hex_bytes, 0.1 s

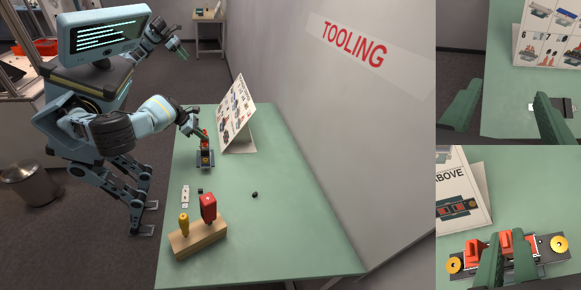R -53 577 713, 67 74 5, 7 0 -100, 11. L -185 403 1236, 65 76 -6, -9 0 -100, 58. Base. Camera 1590, 1 66 75, 100 -1 0

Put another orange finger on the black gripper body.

7EC7FB810800800800FFF800800800800800800797800800800
